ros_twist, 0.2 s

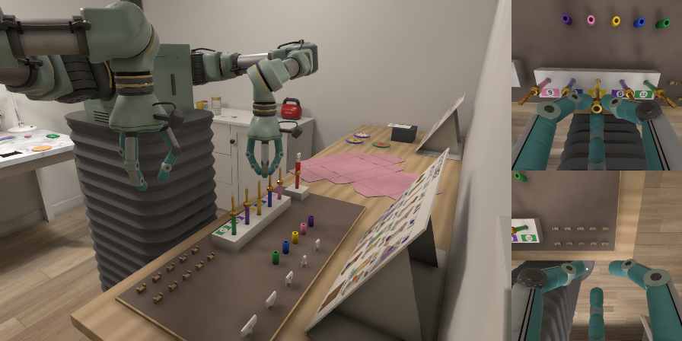R 387 -295 1059, 1 0 -100, -50 -87 0, 35, tips 0 -26 146, 22 13 146, -23 13 146. L 431 42 973, 1 0 -100, 53 -85 1, 13, tips 0 14 146, 13 -7 146, -13 -7 146. Base. Camera 846 -640 1274, -51 78 -35, 84 54 0

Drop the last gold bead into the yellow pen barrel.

right_twist: {linear: {x: 0.000, y: 0.000, z: 0.000}, angular: {x: 0.00, y: 0.00, z: 0.00}}
right_gripper: {position: 0.035}
right_thumb: {thumb_x: 0.000, thumb_y: 0.000, thumb_z: 0.000}
right_index: {index_x: 0.000, index_y: 0.000, index_z: 0.000}
right_middle: {middle_x: 0.000, middle_y: 0.000, middle_z: 0.000}
left_twist: {linear: {x: -0.036, y: -0.007, z: -0.015}, angular: {x: 0.00, y: -0.01, z: -0.05}}
left_gripper: {position: 0.000}
left_thumb: {thumb_x: 0.000, thumb_y: -0.005, thumb_z: 0.000}
left_index: {index_x: -0.004, index_y: 0.006, index_z: -0.005}
left_middle: {middle_x: 0.005, middle_y: 0.000, middle_z: -0.001}
cmd_vel: {linear: {x: 0.000, y: 0.000}, angular: {z: 0.00}}
